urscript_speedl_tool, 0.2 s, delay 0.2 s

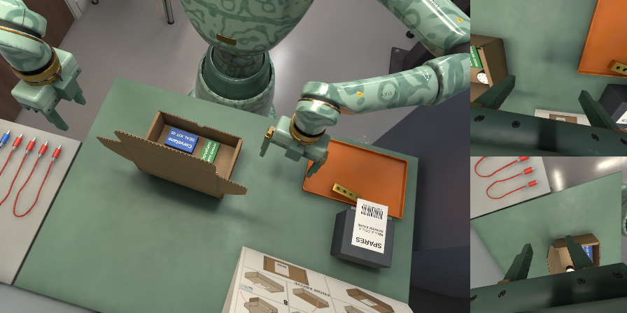R -301 577 301, -3 100 -9, 32 10 94, 56. L 161 691 243, -9 98 -19, 91 1 -42, 109. Base. Camera 1591, 5 94 34, 100 -6 0

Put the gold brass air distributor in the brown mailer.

speedl(in_tool([0.000, 0.000, 0.000, 0.00, 0.00, 0.00]), a=5) # right
rq_move(124) # right
speedl(in_tool([0.067, 0.220, 0.001, 0.00, 0.00, 0.07]), a=5) # left
rq_move(2) # left
set_base([0.000, 0.000, 0.00])
